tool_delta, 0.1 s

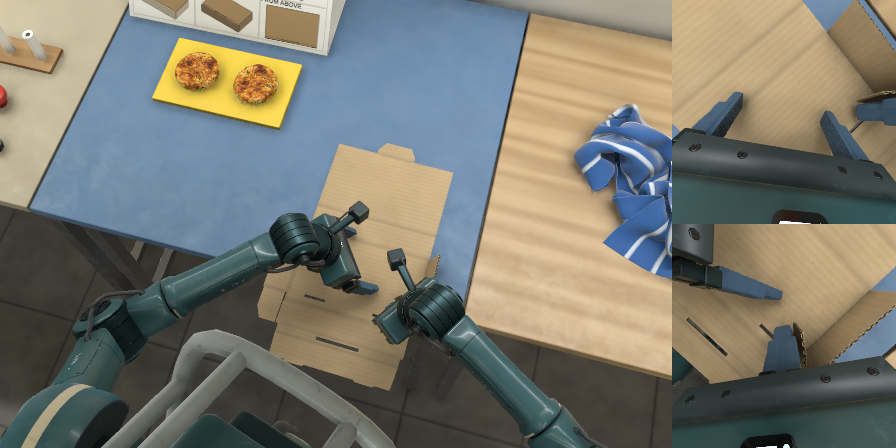R 62 1162 357, -23 93 30, 78 -1 63, 0. L 6 1166 447, 46 87 16, 33 0 -94, 100. Base. Camera 1184, -3 91 40, 100 3 0

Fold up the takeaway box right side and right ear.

R492483481500500500501 L495503508500498500501 B500500500
